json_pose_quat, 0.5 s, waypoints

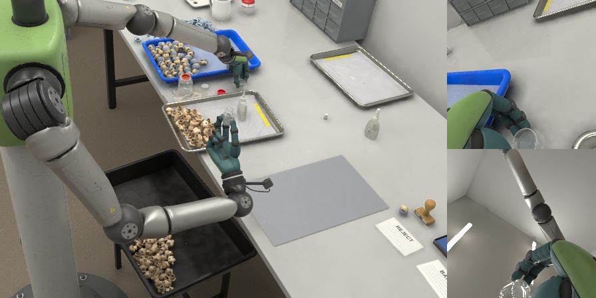R 519 -70 294, 1 22 98, -27 94 -21, 24, tips 15 26 125, 24 65 126, 6 65 126, -10 43 56, -22 42 51. L 726 498 18, 13 -11 -99, -65 -76 0, 29, tips 15 -24 125, 24 -69 126, 6 -68 126, -10 -41 60, -22 -40 55. Camera 161 -1213 1233, 22 72 -65, 97 -22 8
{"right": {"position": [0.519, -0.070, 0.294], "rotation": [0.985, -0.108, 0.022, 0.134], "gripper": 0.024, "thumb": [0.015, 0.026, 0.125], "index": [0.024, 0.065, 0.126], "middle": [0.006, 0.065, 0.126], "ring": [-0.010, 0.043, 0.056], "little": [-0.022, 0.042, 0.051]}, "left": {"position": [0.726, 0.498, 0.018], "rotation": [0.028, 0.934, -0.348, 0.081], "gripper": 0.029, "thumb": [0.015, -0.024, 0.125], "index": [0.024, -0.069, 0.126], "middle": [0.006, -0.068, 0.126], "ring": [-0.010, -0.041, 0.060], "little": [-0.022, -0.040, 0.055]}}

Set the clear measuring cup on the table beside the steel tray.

{"right": {"gripper": 0.008, "thumb": [0.016, 0.044, 0.120], "index": [0.022, 0.057, 0.123], "middle": [0.006, 0.055, 0.122], "ring": [-0.010, 0.042, 0.056], "little": [-0.021, 0.042, 0.051]}, "left": {"gripper": 0.042, "thumb": [0.015, -0.018, 0.125], "index": [0.024, -0.075, 0.126], "middle": [0.006, -0.076, 0.126], "ring": [-0.010, -0.041, 0.062], "little": [-0.022, -0.040, 0.057]}}
